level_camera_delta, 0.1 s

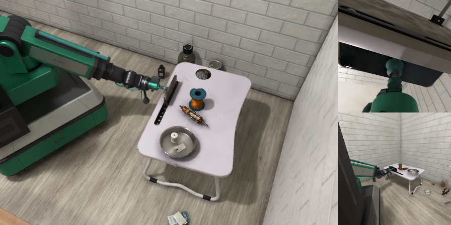R 5 1023 950, 94 0 -33, 27 56 79, 40. Camera 1311, 0 78 62, 100 0 0

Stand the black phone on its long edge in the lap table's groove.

R497500508
